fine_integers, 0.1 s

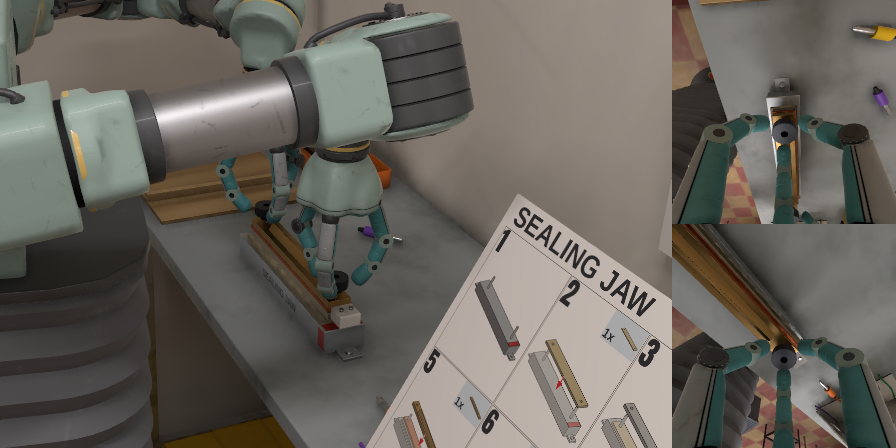R 431 87 81, 0 0 -100, 52 -85 0, 37, tips 0 -26 146, 23 13 146, -23 13 146. L 390 282 83, 0 0 -100, 80 61 0, 38, tips 0 27 147, 23 -14 147, -24 -14 147. Base. Camera 132 -972 688, 24 86 -44, 97 -25 4
43076,8720,8127,-30224,-8500,2,3669,0,-2642,14590,2293,1310,14628,-2289,1277,14620,39026,28234,8317,13917,28099,-17,3834,0,2735,14693,2308,-1378,14661,-2362,-1366,14687,0,0,0

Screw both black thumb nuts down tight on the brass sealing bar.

43103,8716,8041,-25960,-17650,-68,3697,0,-2696,14644,2300,1320,14623,-2274,1272,14628,38958,28238,8146,4280,31077,-7,3868,0,2727,14695,2266,-1374,14657,-2387,-1295,14692,-17,10,0
